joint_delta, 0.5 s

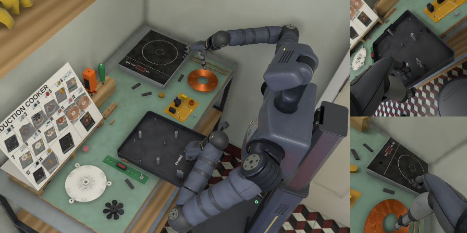R joints -21 81 16 124 49 -68 57, 449 -429 964, 0 0 -100, 94 -34 0, 96, tips 15 -12 123, 21 106 124, 4 106 125, -13 107 122, -28 104 102. L joints 40 28 -78 143 22 -111 79, 289 50 890, -18 3 -98, -97 18 18, 26, tips 15 -27 124, 24 -68 125, 6 -68 125, -10 -40 64, -22 -40 58. Torso joints 713. Base. Camera 223 911 2253, 13 -60 -79, -95 -31 8

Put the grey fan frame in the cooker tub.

R500500500500501500500500t500500500 L530490507510538479517500t500500500i500500500m500500500r500500502l501501501 B500500500
